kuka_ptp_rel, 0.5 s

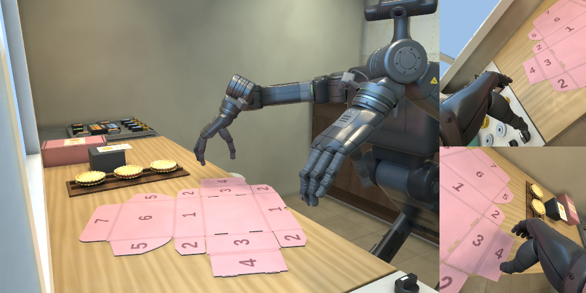R joints 86 43 -72 101 56 -96 73, 546 -218 924, -14 2 -99, 92 -37 -14, 78, tips 15 1 124, 21 93 126, 4 93 125, -12 94 122, -27 92 108. L joints 76 45 -41 89 60 -94 16, 582 298 1002, -7 4 -100, -98 20 8, 96, tips 15 12 123, 21 -106 124, 4 -106 125, -13 -107 122, -28 -104 102. Torso joints 232. Base. Camera 1018 707 1223, -45 -86 -24, -88 47 -3

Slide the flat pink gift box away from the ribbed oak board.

R: PTP_REL {A1 -1.77, A2 -0.36, A3 -0.66, A4 -2.49, A5 -1.75, A6 2.80, A7 -1.15}
R: GRIP(78.2)
L: PTP_REL {A1 2.10, A2 -14.75, A3 -5.61, A4 -20.96, A5 -4.90, A6 8.99, A7 -9.55}
